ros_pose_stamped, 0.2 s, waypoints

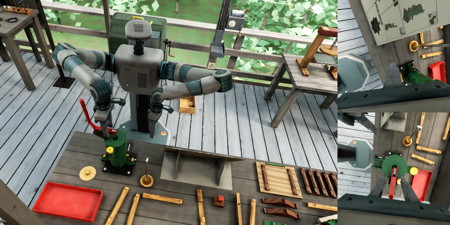R 640 -17 328, 0 0 -100, 100 0 0, 50. L 508 182 164, 34 -5 -94, 93 -14 34, 0. Base. Camera 1307 310 1206, -69 -4 -72, -14 99 8
right_pose: {position: {x: 0.6399, y: -0.0171, z: 0.3277}, orientation: {x: 0.707, y: 0.707, z: -0.002, w: 0.001}}
right_gripper: {position: 0.0502}
left_pose: {position: {x: 0.5082, y: 0.1818, z: 0.1642}, orientation: {x: 0.745, y: 0.644, z: 0.112, w: 0.132}}
left_gripper: {position: 0.0000}
base: {forward: 0.0000, left: 0.0000, turn_left: 0.000}

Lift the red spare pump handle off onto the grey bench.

right_pose: {position: {x: 0.6391, y: -0.0169, z: 0.3214}, orientation: {x: 0.707, y: 0.707, z: -0.001, w: 0.000}}
left_pose: {position: {x: 0.5078, y: 0.1819, z: 0.1644}, orientation: {x: 0.745, y: 0.644, z: 0.112, w: 0.132}}
base: {forward: -0.0001, left: 0.0000, turn_left: 0.000}
